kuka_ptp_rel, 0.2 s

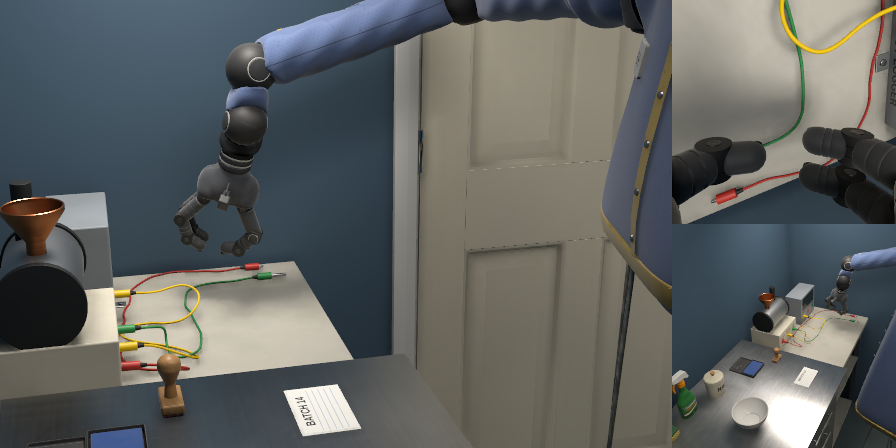R joints 76 71 -92 96 -63 -24 115, 756 -646 95, 29 -20 -94, 95 -3 30, 25, tips 0 -25 159, 15 23 160, -15 23 160. Torso joints 847. Base. Camera 486 1128 710, 2 -95 -31, -100 -2 -1

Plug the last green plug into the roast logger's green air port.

PTP_REL {A1 -0.01, A2 -1.63, A3 2.12, A4 -5.83, A5 -8.24, A6 6.88, A7 16.59}
GRIP(25.2)
